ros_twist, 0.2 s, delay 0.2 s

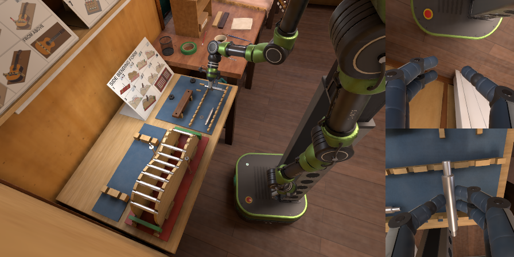R 405 -344 869, 0 0 -100, -31 -95 0, 10, tips 0 -13 144, 12 14 146, -12 14 146. L 34 220 661, 0 0 -100, -100 0 0, 34, tips 0 26 146, 12 -25 147, -12 -25 147. Base. Camera 336 602 1846, 14 -55 -83, -99 -9 -10

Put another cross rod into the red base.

right_twist: {linear: {x: 0.083, y: 0.215, z: 0.070}, angular: {x: 0.00, y: 0.00, z: 0.00}}
right_gripper: {position: 0.000}
right_thumb: {thumb_x: 0.000, thumb_y: 0.000, thumb_z: 0.000}
right_index: {index_x: 0.000, index_y: 0.000, index_z: 0.000}
right_middle: {middle_x: 0.000, middle_y: 0.000, middle_z: 0.000}
left_twist: {linear: {x: 0.000, y: 0.000, z: 0.000}, angular: {x: 0.00, y: 0.00, z: 0.00}}
left_gripper: {position: 0.034}
left_thumb: {thumb_x: 0.000, thumb_y: 0.000, thumb_z: 0.000}
left_index: {index_x: 0.000, index_y: 0.000, index_z: 0.000}
left_middle: {middle_x: 0.000, middle_y: 0.000, middle_z: 0.000}
cmd_vel: {linear: {x: 0.000, y: 0.000}, angular: {z: 0.00}}
